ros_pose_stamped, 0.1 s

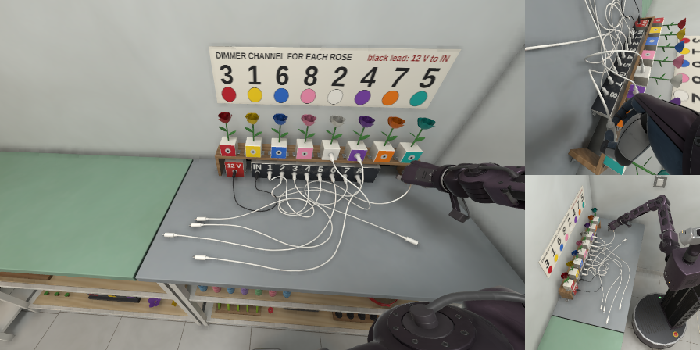R 345 -611 122, 33 -68 -65, 84 53 -14, 3, tips 16 28 90, 15 48 92, 6 38 52, -8 36 47, -18 35 42. Base. Camera 126 -36 543, 67 -29 -68, -39 -92 0
pose: {position: {x: 0.3446, y: -0.6108, z: 0.1216}, orientation: {x: 0.413, y: 0.809, z: -0.254, w: 0.331}}
gripper: {position: 0.0026}
thumb: {thumb_x: 0.0156, thumb_y: 0.0279, thumb_z: 0.0902}
index: {index_x: 0.0153, index_y: 0.0482, index_z: 0.0915}
middle: {middle_x: 0.0057, middle_y: 0.0379, middle_z: 0.0522}
ring: {ring_x: -0.0081, ring_y: 0.0357, ring_z: 0.0471}
little: {little_x: -0.0184, little_y: 0.0350, little_z: 0.0425}
base: {forward: 0.0000, left: 0.0000, turn_left: 0.000}

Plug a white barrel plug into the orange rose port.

pose: {position: {x: 0.3684, y: -0.6033, z: 0.1300}, orientation: {x: 0.338, y: 0.847, z: -0.229, w: 0.340}}
gripper: {position: 0.0002}
thumb: {thumb_x: 0.0165, thumb_y: 0.0406, thumb_z: 0.0836}
index: {index_x: 0.0182, index_y: 0.0361, index_z: 0.0843}
middle: {middle_x: 0.0057, middle_y: 0.0379, middle_z: 0.0521}
ring: {ring_x: -0.0082, ring_y: 0.0358, ring_z: 0.0470}
little: {little_x: -0.0180, little_y: 0.0347, little_z: 0.0427}
